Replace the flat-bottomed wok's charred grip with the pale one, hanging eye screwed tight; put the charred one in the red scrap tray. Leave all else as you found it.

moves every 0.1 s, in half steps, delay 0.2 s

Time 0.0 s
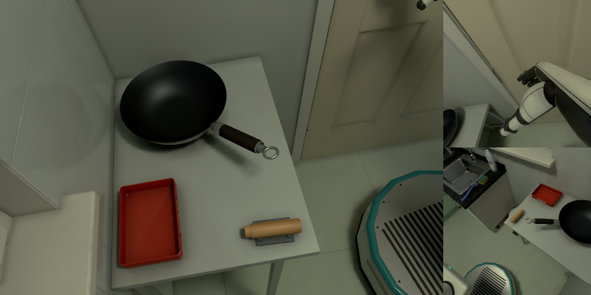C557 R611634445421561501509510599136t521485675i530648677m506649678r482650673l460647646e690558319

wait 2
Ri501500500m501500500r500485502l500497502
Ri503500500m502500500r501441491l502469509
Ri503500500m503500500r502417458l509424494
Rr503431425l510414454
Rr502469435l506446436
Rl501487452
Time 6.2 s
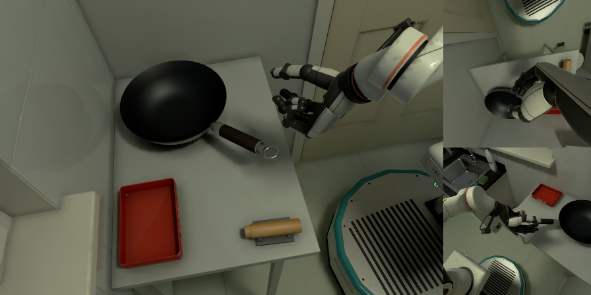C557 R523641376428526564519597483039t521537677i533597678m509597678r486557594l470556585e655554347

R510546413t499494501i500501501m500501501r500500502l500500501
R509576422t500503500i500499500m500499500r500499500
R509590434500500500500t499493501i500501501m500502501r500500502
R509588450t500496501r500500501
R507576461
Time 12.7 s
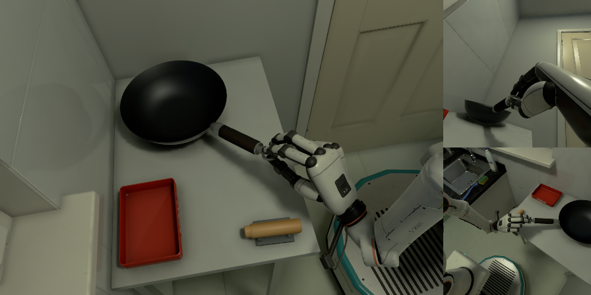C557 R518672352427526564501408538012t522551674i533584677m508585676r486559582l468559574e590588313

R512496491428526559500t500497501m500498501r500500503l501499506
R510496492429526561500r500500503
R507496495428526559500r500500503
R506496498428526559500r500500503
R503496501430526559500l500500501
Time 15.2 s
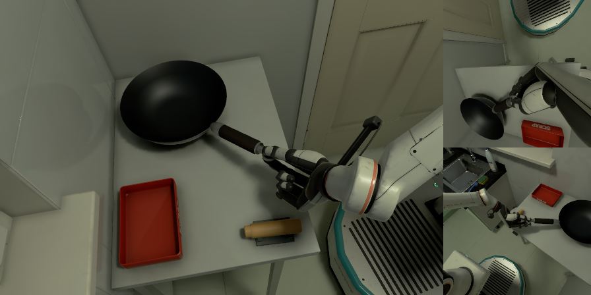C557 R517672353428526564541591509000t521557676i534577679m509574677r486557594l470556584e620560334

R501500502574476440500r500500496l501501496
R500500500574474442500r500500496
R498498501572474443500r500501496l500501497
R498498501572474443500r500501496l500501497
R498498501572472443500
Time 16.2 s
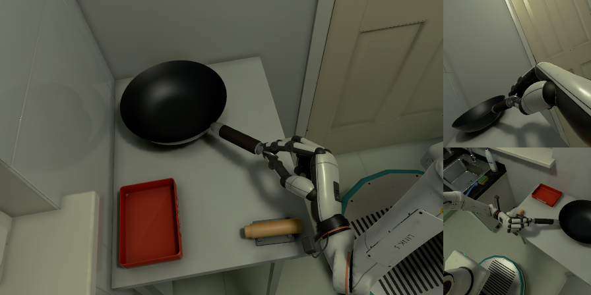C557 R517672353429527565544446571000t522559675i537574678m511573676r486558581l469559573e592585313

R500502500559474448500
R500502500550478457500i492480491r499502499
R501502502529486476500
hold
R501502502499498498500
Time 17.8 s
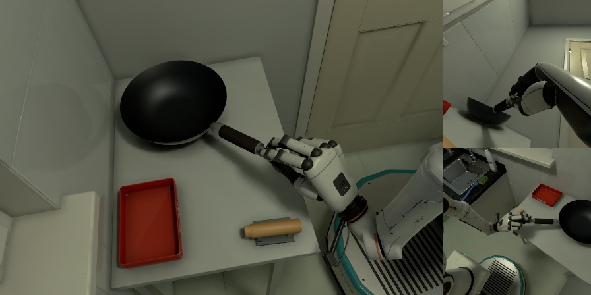C557 R516672352428526564487404524000t522557675i537578679m511576677r485561579l469560572e589587316

R515494490430524559500t499487501i497510499m498514501r500497509l502497508
R513494489427528562500t500495500m498505501l502497505
R511494489427528562500i499500500r500501505l501498505
R511496494427528562500r500500503l500500503
R509496496427528562500i499499500r500500503l500500502
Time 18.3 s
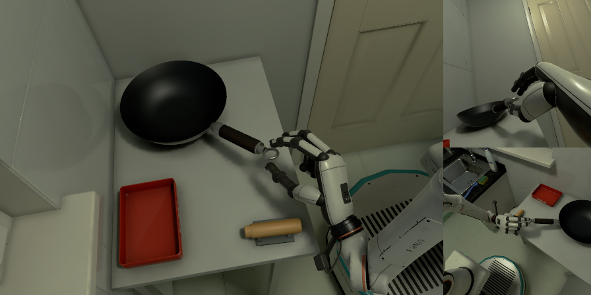C557 R519671350427526563537437568036t521538676i535595678m510596677r486557590l470556581e593586311

R506498498428526559500t500500501
R503498501428524559500r500499501l501500501
R500498504428524559500
R498498507426524560500
R495500508426524558500
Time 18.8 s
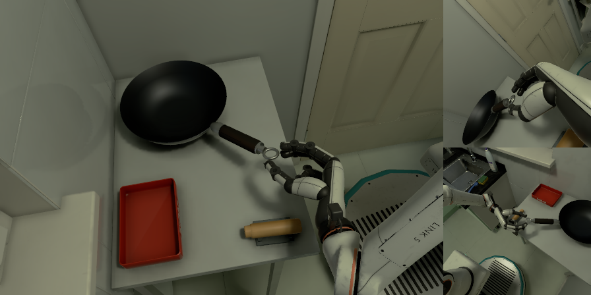C557 R521671349428524564569523569035t522538677i534594678m509595678r486557593l470556584e602575317

R493502511428524557500t500504500i500498500m500498500
R492502512428524559500t500506500i500496500m500495500
R492502514430522559500t500506500i500496500
R492502514436518552500t500505500i500496500m500495500
R493502511447514541500t500505500i500496500m500495500
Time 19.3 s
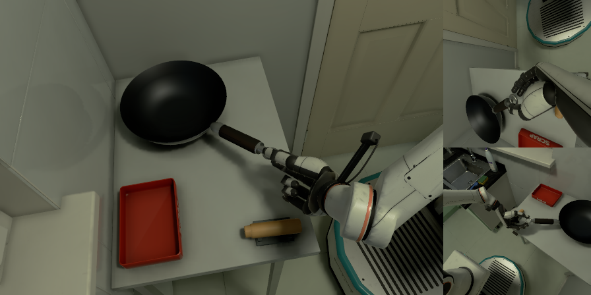C557 R518672351429524566542590513030t522542677i534592678m509593678r486557594l470556585e619561332

R498502507468506523500t500505500i500496500m500495500
Rt500505500i500495500m500495500
Rt499505500i500495500m500495500
Rt499505500i500495500m500495500
Rt500505500i500495500m500495500
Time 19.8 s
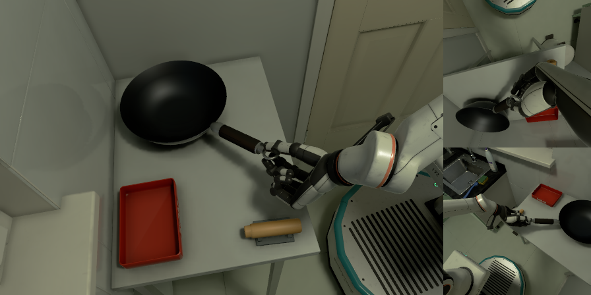C557 R517672353428526564511596473015t522550677i534586678m509585678r486557594l470556585e631557340

R501498502503498497500t500505500i500495500m500495500
R501498502521492481500t500505500i500495500m500495500
R503500501544486464500t500500499i500495500m500495500
R501500502560480449500t501507497i499496498m499497498l500500499
R501500502568476442500t502521492i497489495m499493495r500501496l500500497
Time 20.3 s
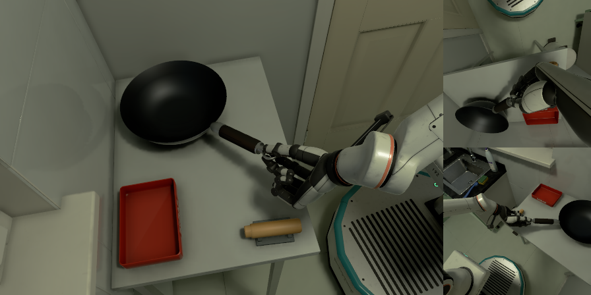C557 R517672353427526564518596480001t521556677i534579679m509577678r486557594l470556585e629557340

R501498502571476439500t504533486i496484492m498488492r500500496l501500496
R500500500573476438500t504533485i496482492m499487493r500500496l501501496
R500500500575474439500t504530486i496481492r500500496l501501496
R500498500575474439500r500501496
R498498501575474439500r500501496l500501497
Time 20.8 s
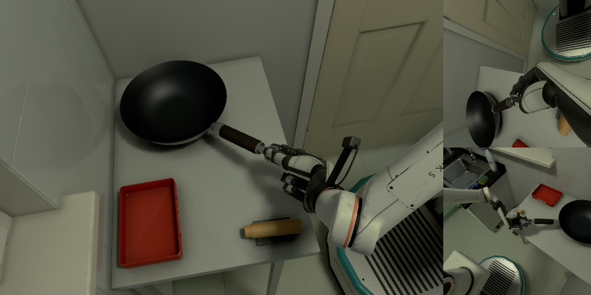C557 R517672353428528563562565543000t522562675i533578678m508574676r486557590l470556581e610566327

R498498501574472442500r500501496l500501497
R497498499574472442500
R497498499574472440500t503528487r500501496l500501497
R497500499574470440500
R500500500574470440500i496480491r500501497l500501497
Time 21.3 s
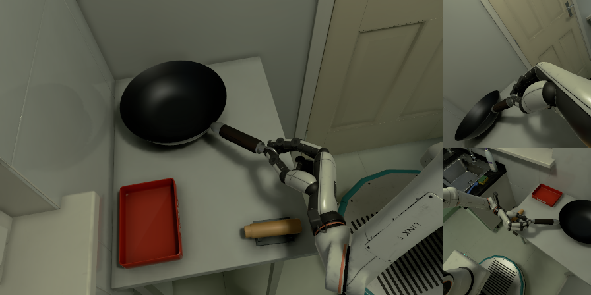C557 R517672353429528564562481577000t522563675i533578678m509574676r486558584l469558576e596581315

R500500500574470440500r499502498
R499500498572472441500
R499500498563474446500
R499500498551478455500
R500500500527486475500
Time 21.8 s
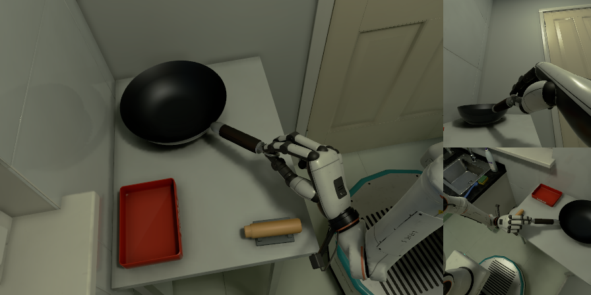C557 R517672353429527565511413548000t522562675i534578678m509574676r486560580l469559572e590588313

R500500500508492493500
hold
hold
R501500502499500496500t502521491i497485494m499491495
R501498502500498496500t501507497i499495498m499497498
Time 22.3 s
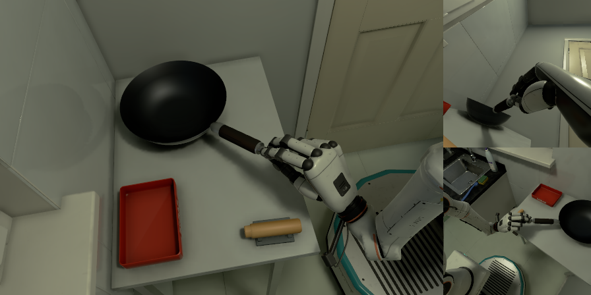C557 R516672352428525564488404524000t522562675i534578678m509574676r485560580l469559572e589587316

Rt500499500i500501500m500501500
R503500503499498498500t500499500
Rt500499500i500502500m500502500
R501500502494502502500t500498500i500502500m500502500
R506498498477508519500t499493500i500505499m500507500r500499502l500499502
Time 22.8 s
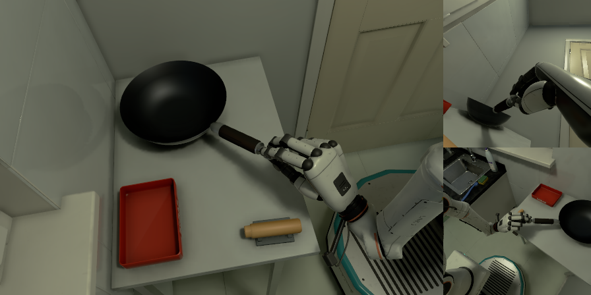C557 R517672352428526564486404523000t522560675i534580678m509575676r485560580l469559572e589587316

R511496494457516538500t499483501i500511500m500514501r501496504
R513494489439522553500t500480501i500513500m500517501r500498508l501497507
R515494488429526561500t500486501m500511501l501499504
R514494491427528562500i500504500m500505501r500500505l501498508
R512494491425528563500r500500503l501499506
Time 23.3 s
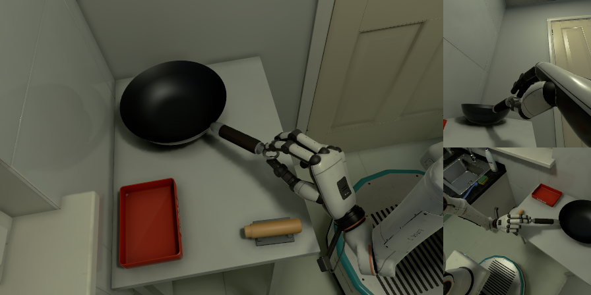C557 R518672351427526563514415551024t521545676i534591678m509590677r486557584l469557575e591587312

R510496492423528563500r500500503l501498504
R509498495425528563500r500500503l501500502
R506496498425526563500r500500503
R503498501426526560500r500500503
R500498506426526558500
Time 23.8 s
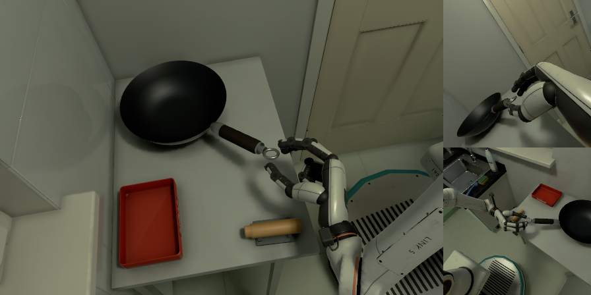C557 R521671348427525564564491576035t521538676i534595678m509595678r486557591l470555584e599579314

R498500507426524558500
R495500508426524560500
R493500509428524559500t500502500i500498500m500498500
R492500512428524559500t500504500i500496500m500495500
R492502514428522559500
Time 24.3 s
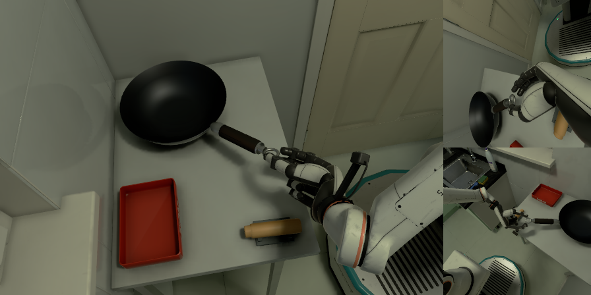C557 R520671350428525565557574536035t521538676i534595678m509595678r486557594l470556584e613565327

R492502514433520555500t500503500i500496500m500495500
R494502513444514545500t500503500i500496500m500495500
R498502507469506525500i500496500m500495500
Rt500503500i499496500m500495500
Rt500503500i499496500m500495500
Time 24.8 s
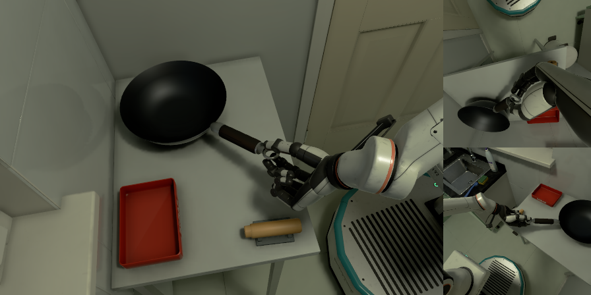C557 R517672353429525565508596472024t521543676i534589678m509588678r486557594l470556584e631556340

Rt500503500i500496500m500495500
Rt500503500i500496500m500495500
R501500502503498497500t500503500i500496500m500495500
R501500502523492481500t500504500i500495500m500495500
R503500501545484461500i500495500m500498500
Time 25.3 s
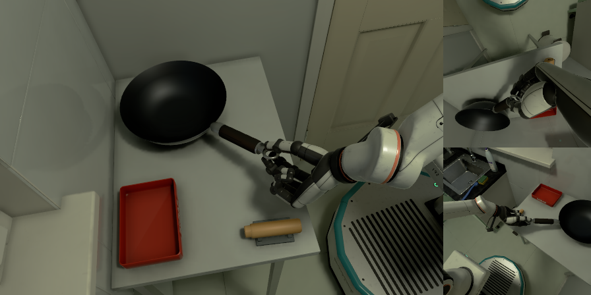C557 R517672353428526564506595469013t522547676i534583678m509580678r486557594l470556584e633556341

R501500502559478448500t499504500i500499500m500501500
R501498502569476440500t499504500i500500499
R501498502574476436500t500504500
R500498500575476437500t500504501
R498498501575474439500t500505500
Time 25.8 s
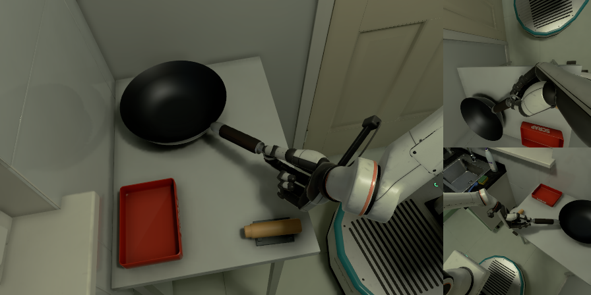C557 R517672353427527563544589513005t521553676i534581679m509578678r486557594l470556584e620561334

R499498503577474439500t500506498i499496499m499496499
R501498502575474439500t501518492i497489496m499490495r500500496l500501497
R498500501575474439500t503530486i496483494m498485492l501500496
R498498501577474439500t503530486i496482493m499486492r500500496l501501496
R500498500577474439500r500500496l501501496
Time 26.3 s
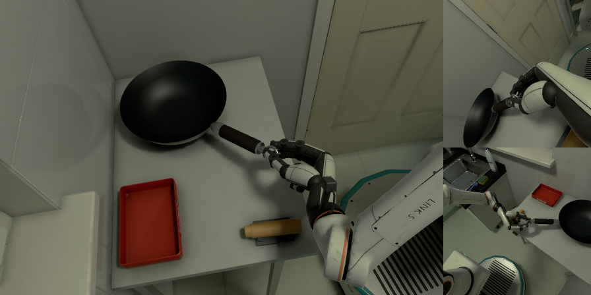C557 R517672353427528563568521570000t522559675i534581678m509574677r486557593l470556584e601574320

R500498500575472439500r500500496
R499498498575472439500r500501496l500501497
R499498498575472439500i497483493m498486493r500501496l500501497
R499500498572472441500
R500500500565474445500r499501496l500501497
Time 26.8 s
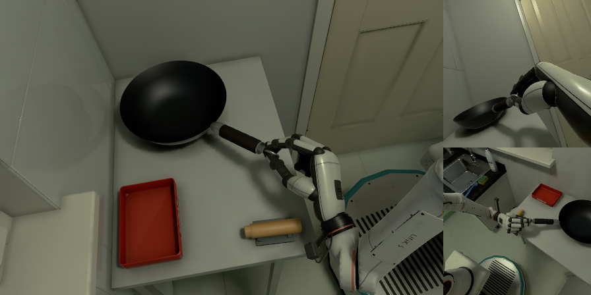C557 R517672353428528564535435567000t523562674i533579677m509573676r486557586l470557578e592586313

R500500500553478454500
R500500500532486473500r500501497l500501497
Rr500502498
hold
Rt502521491i498486495m499489494r499502499
